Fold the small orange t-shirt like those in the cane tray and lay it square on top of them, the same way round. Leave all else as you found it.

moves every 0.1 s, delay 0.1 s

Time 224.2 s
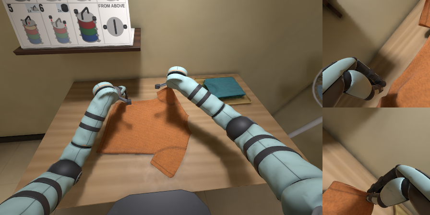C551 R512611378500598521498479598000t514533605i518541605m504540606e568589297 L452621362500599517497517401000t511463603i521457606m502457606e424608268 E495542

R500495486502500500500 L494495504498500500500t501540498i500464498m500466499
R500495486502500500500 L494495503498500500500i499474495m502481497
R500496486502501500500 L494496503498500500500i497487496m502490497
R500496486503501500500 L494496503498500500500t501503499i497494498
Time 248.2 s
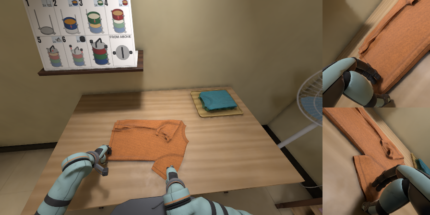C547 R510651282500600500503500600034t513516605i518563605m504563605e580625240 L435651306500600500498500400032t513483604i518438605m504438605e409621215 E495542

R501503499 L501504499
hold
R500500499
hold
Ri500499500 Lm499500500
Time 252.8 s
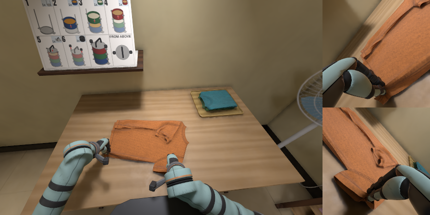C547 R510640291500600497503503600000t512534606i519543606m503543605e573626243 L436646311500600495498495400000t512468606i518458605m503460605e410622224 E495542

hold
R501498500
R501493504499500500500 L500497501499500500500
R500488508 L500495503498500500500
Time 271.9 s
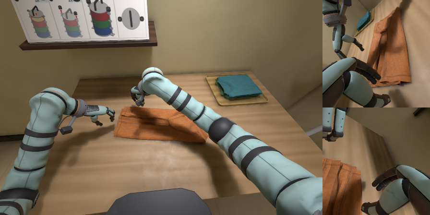C553 R473613345500600500424500565037t513515605i518564605m504565605e552590295 L442614318500600500414500449033t513484604i518438605m504438605e400607249 E495542

R486502498500488501500e494488507 L505502495500513500500
R487502499500488501500 L505502495500512500500
R487503499500489500500 L506502495500512500500
R487503499500489500500 L506502495500513500500e503499507
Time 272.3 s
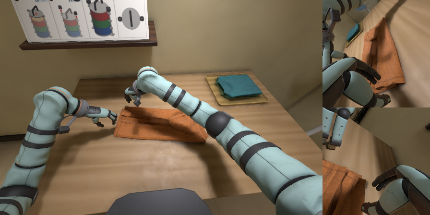C553 R466615345500600500414500550037t513515605i518564605m504565605e549586298 L444616316500600500406500466033t513484604i518438605m504438605e400606250 E495542

R487504498500488501500 L505503495500513501500e504499507
R487504498500488501500 L506503496499513501500
R487504498500489500500 L506503496500513500500
R488505499500489500500 L506503496500512500500
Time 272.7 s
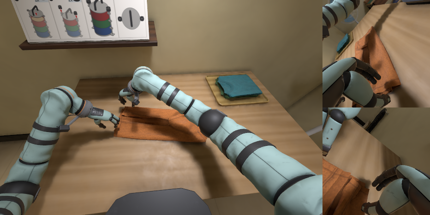C553 R460617345500600500406500534037t513515605i518564605m504565605e542583298 L446618314500600500401500486033t513484604i518438605m504438605e400605253 E495542

R488504499500488500500 L506504496500512500500
R489504498501488500500 L506504497500513500500
R492503498501492501500 L505502497500510500500
hold
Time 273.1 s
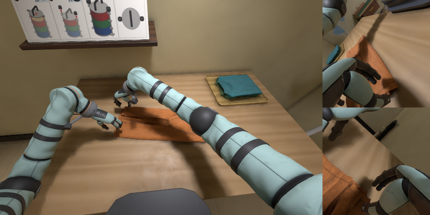C553 R454620345501600500401501517037t513515605i518564605m504565605e534579297 L448620313500600500400500505033t513484604i518438605m504438605e401604255 E495542

R501498499500499500500
hold
hold
hold
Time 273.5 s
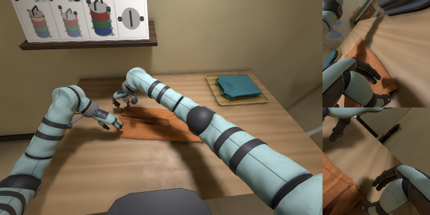C553 R453621345500600500401500513037t513515605i518564605m504565605e532579297 L448620313500600500400500509033t513484604i518438605m504438605e401604256 E495542

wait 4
R501502498500500499500 L501503499500500499500
R501506498500500498500 L502507499500500498500
R500508498500500497500 L502508499500500497500e510509496
R500507497499499497500 L501508500500500497500
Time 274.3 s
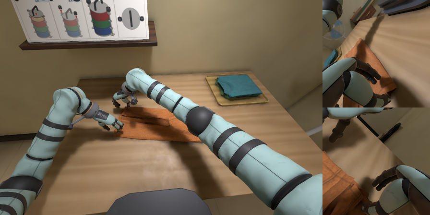C553 R453622345502600500401502514037t513515605i518564605m504565605e532579297 L449622312502600500400502509033t513484604i518438605m504438605e402605255 E495542

R500506497499499497500 L501507500500500497500
R501505498500499497500 L501506499500500497500
R501505499e495493501 L501505499
R501504499e497494502 L501504499
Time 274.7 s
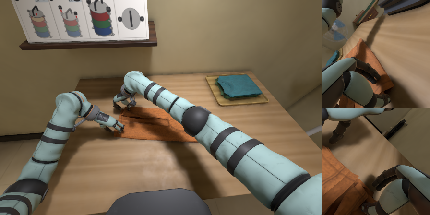C553 R453626344507600499401507512037t513515605i518564605m504565605e528577296 L449626313507600499401507509033t513484604i518438605m504438605e405608252 E495542

R502503499e498497500 L501503499
R502502498e498497500 L501503499
R502502498e498497500 L501502499
R502501499e497497500 L501501499
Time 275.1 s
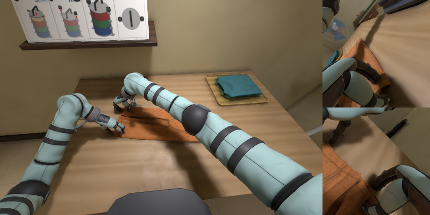C553 R453628344507600499401507512037t513515605i518564605m504565605e528576297 L449629313507600499401507509033t513484604i518438605m504438605e406609252 E495542

R501500499t500499500e497498500
Ri500501500 L500500500
hold
R502500499 Lm500499500
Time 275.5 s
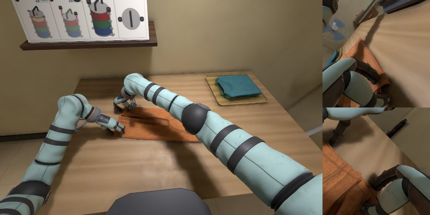C553 R453629345507600499401507512037t513514605i518563605m504564605e528575297 L449629313507600500401507509033t513483604i517438605m503438605e406610252 E495542

Rt500503500i500498500m500498500 L501500499t500498500i500503500m500503500
R503500499t500505500i500496500m500495500 L502500499500500501500t500496500i500505500m500505500
R504500498t500505500 L503500499t500495500i500505500
R504500498500500501500t500505500i500496500m500495500 L503500500500500501500i500505500m500505500
R504500499t500505500i500496500m500495500 L503500500t500496500i500505500m500504500
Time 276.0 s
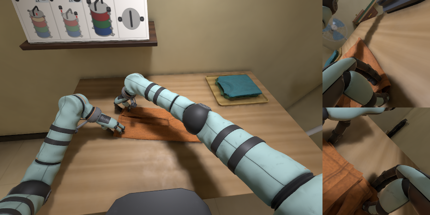C553 R453629345507600499401507512030t513517605i518561605m504560605e528575297 L449629313506600500401506509025t513480604i517442605m504442605e406610252 E495542

R504500499500500501500t500505500i500496500m500495500 L503500499500500502500t500496500i500505500m500504500
R503500498t500505500i500496500m500495500 L502500499t500496500i500506500m500504501
R503500498500500501500t500505500i500496500m500495500 L502500499t500496500i500506500m500504501
R504500499501500502500t500505500i500496500m500495500 L503500499500500502500t500496500i500506500m500504501
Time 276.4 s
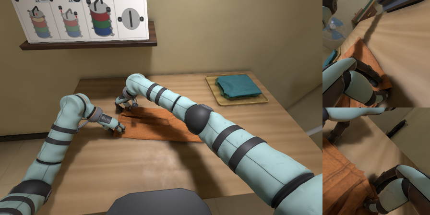C553 R454629345506600499401506512021t512521605i518556605m504554605e530577298 L450629313505600500400505509016t513476604i518447606m504447605e406610253 E495542

R504501499t500506500i500496500m500495500 Lt500496500i500506499m500504500
R503501498500500501500t500506500i500496500m500495500 L502501499t500495500i500507499m500504500
R503501499500500501500t500506500i500495500m500495500 L502501499500500501500t500495500i500506500m500504500
R503501499500500502500t500507499i500495500m500495500 L502501500500500502500t500495500i500505500m500504501
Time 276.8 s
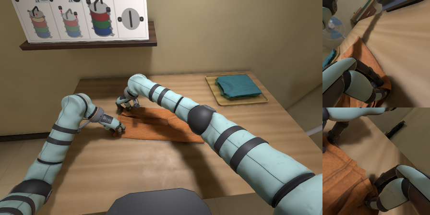C553 R455629345504600500401504512012t512526605i518552605m504549605e533578298 L451629313503600500400503509005t513471605i518454605m504452604e406610253 E495542

R503501499t500507499i500495500m500495500 Lt500495500i500506499m500503501
R503501499t500507500i500495500m500494500 Lt500494500i500506498m500504501
R502501499t500506500i500495500m500494500 Lt500493499m500504500
Rt500501499i500494499m500493499 Li500503499m500501500
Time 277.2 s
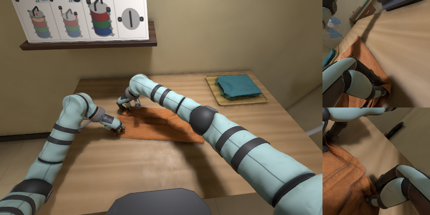C553 R456628345502600500401502512003t512530605i518547606m504545607e534579298 L452629313502600500400502509000t513470606i518458605m504456605e407609254 E495542

Ri500493499m500495499 Lt501488496i499507497m500502499
Ri500493498m500497498 L500501500t501484494i499510496m500503498
Ri500494498 Lt501483494i498511496
Rt500507499i499497499m500496498 Lm500504499
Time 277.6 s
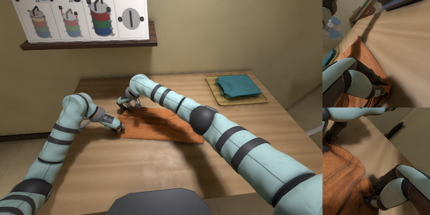C553 R456628345502600500401502512002t512528605i518543606m503542607e535579298 L452629313502600500400502509000t512468605i519459605m503457605e407609253 E495542

Rt501512497i499495498m500494497
Rt501516495i499492496m501492496
Ri499491496
hold
hold
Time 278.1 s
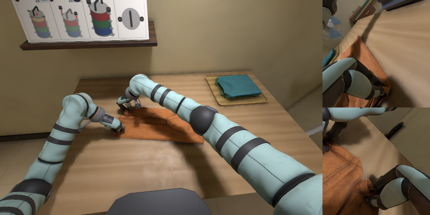C553 R456629345502600500401502512001t512529605i518543605m503542606e535579298 L452629313502600500400502509000t511468605i516459605m503457605e407609253 E495542

R502499499500500501500 L501498499
R502496499 L501496499
R503494499500500501500 L502494499500500501500
R503492498 L503492499
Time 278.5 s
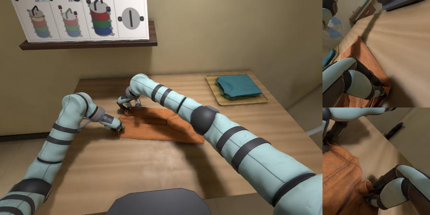C553 R456628344502600500401502512001t512529605i518543605m504542606e536579298 L452628312501600500400501509000t511468605i516459605m503457605e406609253 E495542

R503491498500500501500 L503491499500500501500
R503491498 L503491499
R504491498500500502500 L503491499500500501500
R505491498 L504491499500500502500e502498505
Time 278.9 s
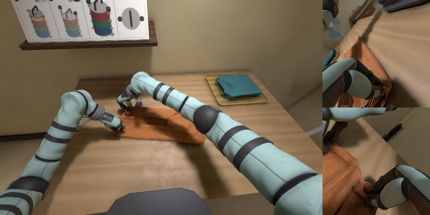C553 R457625344501600500401501512001t512529605i518543605m504542606e538579299 L453625312500600500400500509000t511468605i516459605m503457605e405607255 E495542

R506491499500500502500 L505491498
R506491498 L506491498500500501500
R506490498500500501500 L506491499500500502500
R506491498500500501500 L506491499
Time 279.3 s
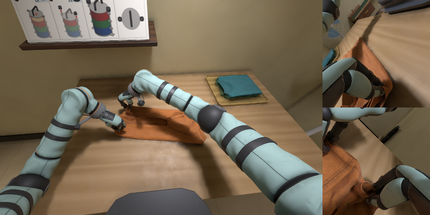C553 R459621344498600500401498512001t512529605i518543605m504542606e542580300 L454621312498600500400498509000t511468605i516459605m503457605e405606257 E495542

R505494498 L504494499
R503497499500500501500 L502497499
hold
hold
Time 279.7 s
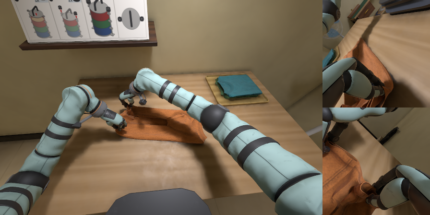C553 R460620344497600500401497512001t512529605i518543605m504542606e544580300 L456620312497600500400497509000t511468605i516459605m503457605e405605258 E495542

hold
R505492498 L505492499500500501500
R509485498501500501500 L510485498501500502500
R511483498501499502500 L512483498501499502500
R513483499500499502500 L513484499500499502500
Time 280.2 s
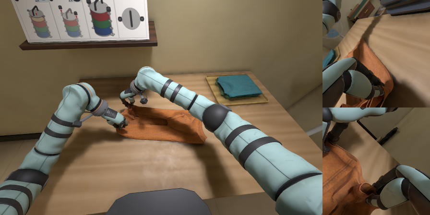C553 R462617343496600501401496512001t512529605i518543605m504542606e547580301 L458617312495600501400495509000t511468605i516459605m503457605e404603260 E495542

R514484499500500502500 L514484499
R513484498500500502500 L514484498500500501500
R514485498500500502500 L515484498500500502500e507493514
R516485499500499502500 L516485499
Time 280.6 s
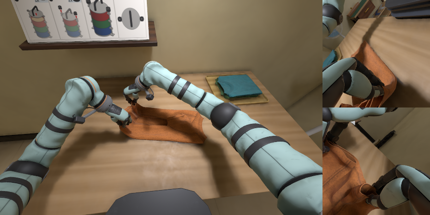C553 R467610343493600501401493511001t512529605i518543605m504542606e553579302 L463610312493600501401493508000t511468605i516459605m503457605e404599266 E495542

R517485498500499502500 L518485499500500502500
R518485498500499502500 L519485498500499502500
R520485498500499503500 L520485498501499503500
R521485498500499503500 L522485498501500503500
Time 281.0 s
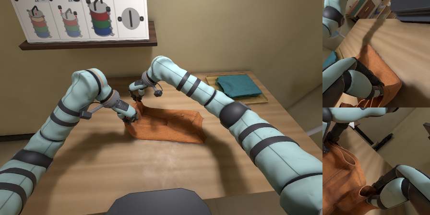C553 R474604343490599501401490510001t512529605i518543605m504542606e561579302 L470604311490599500401490507000t511468605i516459605m503457605e407595272 E495542

R521486498500500503500 L523485498500500502500
R522487498500500503500 L523486498500499502500e517490517
R522488498500499503500 L523488498500499503500e518491515
R522490498500499503500 L523490499500500503500
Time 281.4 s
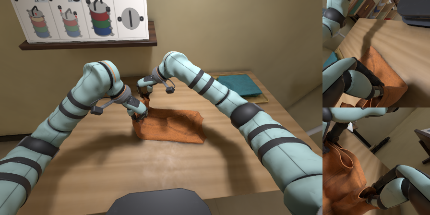C553 R483598342485599502402485510001t512529605i518543605m504542606e570579301 L480598311485599501401485507000t511468605i516459605m503457605e413589280 E495542

R521491499500499502500 L522492499501500502500
R521494498500499502500 L521494498501500502500
R520494498500499502500 L521494498500499502500
R520494498500499502500 L521494498500499502500
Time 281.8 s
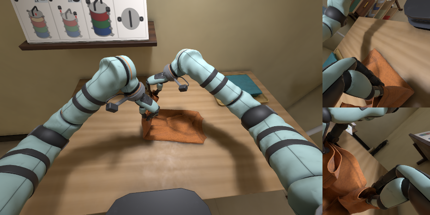C553 R492595342481598502402481508001t512529605i518543605m504542606e578579299 L489596311481598501402481506000t511468605i516459605m503457605e420585286 E495542

R520495498500499502500 L522495498e521496508
R520496498500499502500 L521495498500500501500e521497507
R520496498500500502500 L521496498501499502500e520495506
R519497498500500502500 L520497498501499502500e520494505
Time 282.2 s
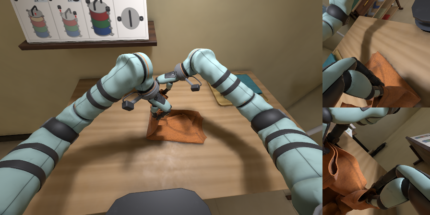C553 R501594342478598502403478507001t512529605i518543605m504542606e585579296 L499594310478598501403478506000t511468605i516459605m503457605e428581290 E495542

R519499498500499502500 L520498497500500502500e520496504
R519500498500499502500 L519500497500500502500
R518501499500499502500 L519501499501499502500
R518502498500499502500 L519502499501499502500
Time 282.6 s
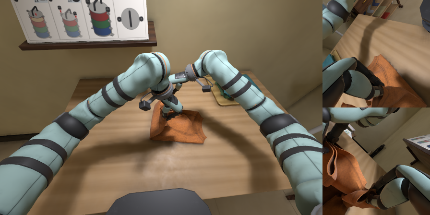C553 R510593341475597502403475506001t512529605i518543605m504542606e591581293 L508594310474597501403474505000t511468605i516459605m503457605e436579292 E495542

R518503498500499502500 L519503498500500502500e516494503
R517504498500500502500 L518504497500500502500e513490504
R516504498500500502500 L517503498e511488504
R516504498500499502500 L517504498501500501500e512488504
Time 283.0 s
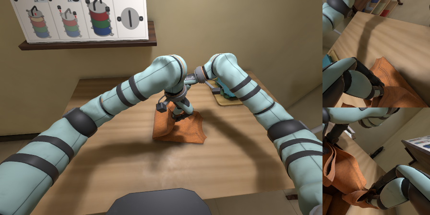C553 R518595341471596502404471505001t512529605i518543605m504542606e596582288 L516596310470596501405470504000t511468605i516459605m503457605e443575293 E495542

R516505498500499502500 L516505498501499502500
R516506498500499502500 L516506499500499502500
R516507499500500502500 L517507498500500502500
R516508499500500502500 L516508498501500502500
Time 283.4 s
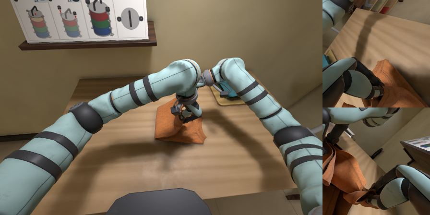C553 R525598341468595502405468504001t513529605i518543605m504542606e600584284 L524598309467595501405467503000t511468605i516459605m503457605e449572294 E495542

R515509498500499502500 L515509498501500502500
R514510498500499502500 L515510498500500502500
R513510498500500502500 L514510498500499501500
R512509498500500502500 L513509498501499501500
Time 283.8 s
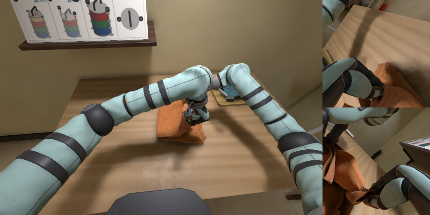C553 R532603340465594501407465503001t513530605i518543605m504542606e603587280 L531603309464593501407464503000t511468605i516459605m503457605e457572293 E495542

R511509498500499502500 L511509498501500502500
R510509499 L510509499500500502500e512493499
R510509499500500501500 L510509498500500501500e510488501
R509509499501500502500 L509509499500500501500e510489500
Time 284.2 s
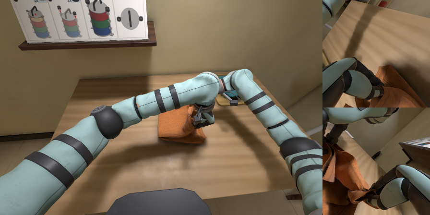C553 R537608340462592501408462503000t513530605i518543605m504542606e604589277 L536608309461592501408461503000t511468605i516459605m503457605e463571292 E495542

R508509498 L509509499500500501500e511493498
R508509498500500501500 L508509498501500501500e512496497
R507509498500500502500 L507509498501499501500e511497497
R506509498 L506508499500499501500e511497497
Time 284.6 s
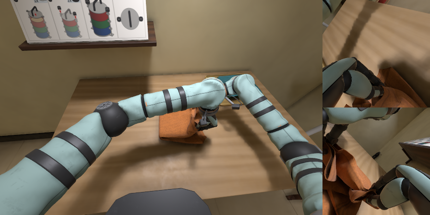C553 R541613340459591501409459503000t513530605i518543605m504542606e605591274 L541613309459591501409459502000t511468605i516459605m503457605e467567291 E495542

R503505499 L503505498500500501500
R500500499500500500500
R499498499 L499498499
hold
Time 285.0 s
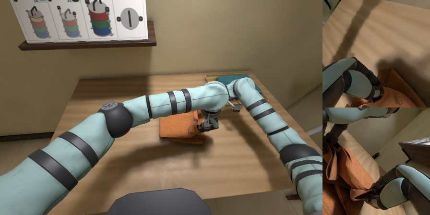C553 R543615340458591501409458502000t513530605i518543605m504542606e604593273 L542616309457590501410457502000t511468605i516459605m503457605e470567290 E495542

hold
hold
R501500498 L500500498
R502502497 L501502497500501500500e503498499
R502503497500501500500 L502503497e504496500
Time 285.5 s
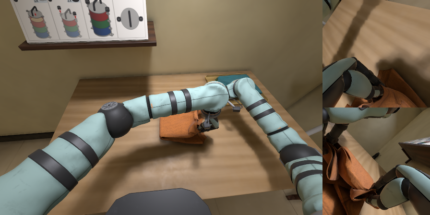C553 R543616340458591501409458502000t513530605i518543605m504542606e605593273 L543616309458591501409458502000t511468605i516459605m503457605e470567290 E495542

R503503497 L502503497500501500500e504496500
R503503497500501500500 L501503497500501500500e503497499
R502503498 L501503497e503497499
R502503497500501500500 L502503496500501499500e504497499
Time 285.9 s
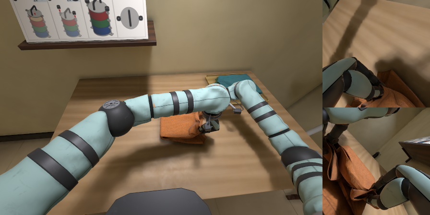C553 R545618339458591502409458504000t513530605i518543605m504542606e605594271 L544618308457590501410457503000t511468605i516459605m503457605e471565290 E495542

R503503497 L502503497500502500500e504497498
R503502497500501500500 L501503497e504498498
R503503497500502500500 L501503497500501500500e503498499
R502503497 L502503497e504498498
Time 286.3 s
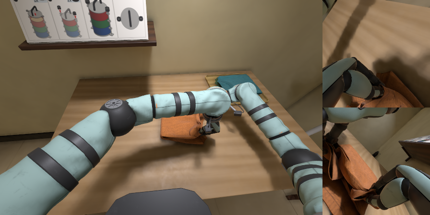C553 R546620338458591502410458505000t512530605i518543605m504542606e606595269 L545620307457590502410457505000t511468605i516459605m503457605e473564290 E495542

R502503497 L501503497501501500500e504498498
hold
hold
hold
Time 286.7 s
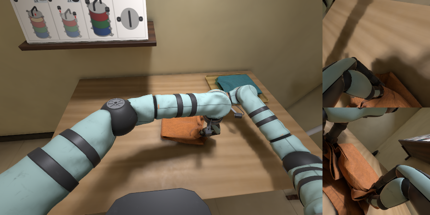C553 R547622338458591503410458506000t512530605i518543605m504542606e606595268 L546622306457590503410457506000t511468605i516459605m503457605e474562290 E495542

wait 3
R498498499 L498499499
hold
R498499499
hold
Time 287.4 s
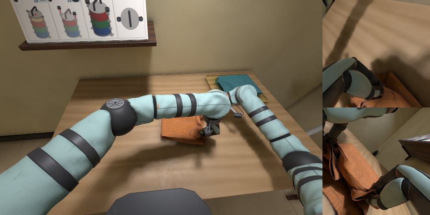C553 R547621338458591503410458506000t512530605i518543605m504542606e606595268 L545622306457590503410457506000t511468605i516459605m503457605e473563290 E495542

hold
hold
R500498498500501498500t501514496i499492497m500494497 L499498498500500498500t503485495i501509496m501503498
R500497498500501496500t500500501i500506502m499508502 L500497498499500496500t502500500i502495502m500490502e495498503
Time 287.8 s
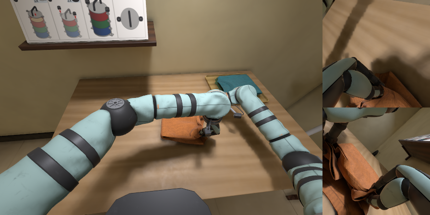C553 R547622338458591503410458506000t512530605i518543605m504542606e606596268 L545622306458591503410458506000t511468605i516459605m503457605e473563290 E495542

R501497498500500495500t500476502i501530503m499532503 L500497498499500495500t501526501i502468503m500472503e494496504
R501497498500500495500t500461499i501544499m500542500 L501498497500500495500t501541498i500457501m500456500
R501497498500500495500t500463497i500537497m500539497 L501498498500500495500t501539497e495498502
R502498498500500495500i500521496 L501497498500500495500i499476496m500478497e496496502
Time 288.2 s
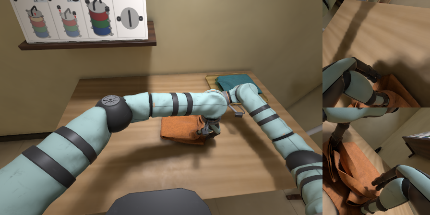C553 R548621337465594503407465507058t512505607i518576608m503574609e607594268 L546622306464593502407464506056t512494606i518427608m503425608e470562291 E495542

R502498498500500495500 L502497498500500494500e495497503
R502497498500500494500 L502497498499500493500t500504499i500494498m500497499
R502497499499500493500i500502499 L502497499499500493500
R503496499499500493500 L502497500500500493500
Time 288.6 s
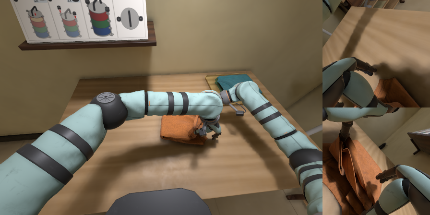C553 R549621337473596502404473507080t512490603i518587605m503590606e609591269 L548621305473596502404473507080t513510603i518413605m503411605e467561293 E495542

R503496499500500493500 L502497498500500493500
R503496499500500493500 L502496498499500493500
R502496499500500493500 L502496499499500493500
R501495499499500493500 L502496499500500494500
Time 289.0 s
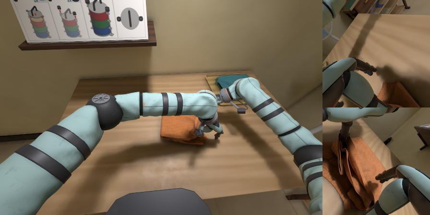C553 R551620337483599502402483507080t512490603i518586605m503590606e610588271 L550620305483599501402483507080t512511603i518413605m503410605e464563294 E495542

R501494499499500494500 L501494499500500495500
R501492498500500496500 L500493498500500495500
R501490498500500496500 L500491499500500496500
R500489499500500496500 L500489499500500496500
